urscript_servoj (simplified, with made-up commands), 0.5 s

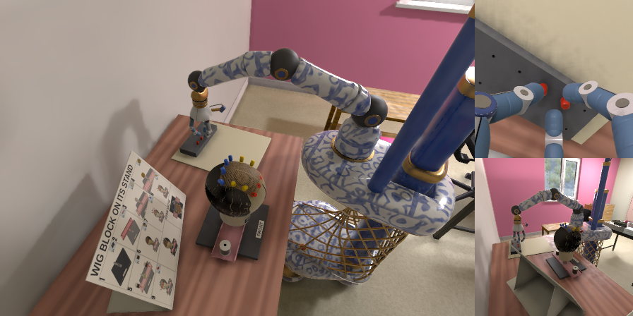R joints -27 60 -15 59 13 62 -92, 638 199 88, 1 -2 -100, -26 97 -2, 22, tips 0 -19 146, 16 9 146, -16 9 146. Torso joints 516. Base. Camera 48 861 823, 37 -60 -71, -84 -54 2
servoj([-0.4630, 1.0430, -0.2574, 1.0296, 0.2295, 1.0904, -1.6091])
rq_move(216)
set_thumb([0.000, -0.019, 0.146])
set_index([0.016, 0.009, 0.146])
set_middle([-0.016, 0.009, 0.146])
set_torso([0.516])
set_base([0.000, 0.000, 0.0000])

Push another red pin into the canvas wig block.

servoj([-0.4194, 1.1594, -0.2373, 0.9017, 0.2394, 1.1028, -1.6070])
rq_move(215)
set_thumb([0.000, -0.020, 0.146])
set_base([0.000, 0.000, -0.0003])
